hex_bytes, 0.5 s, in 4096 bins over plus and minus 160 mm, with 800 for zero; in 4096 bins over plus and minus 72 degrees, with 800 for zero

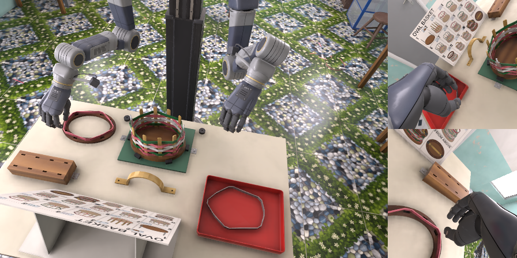R -411 728 603, -16 99 6, -33 0 -94, 17, tips 15 31 124, 21 63 125, 4 63 125, -12 63 121, -27 66 109. L 153 595 524, 0 100 0, 64 0 77, 18, tips 15 -31 124, 21 -63 125, 4 -63 125, -13 -64 122, -28 -65 110. Base. Camera 813, 6 77 63, 100 -7 0

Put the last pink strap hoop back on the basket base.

82E7FB8D7800800800D22800800800800800800800800800800800800800800800800800800800800800D18800800800800800800800800800800800800800800800800800800
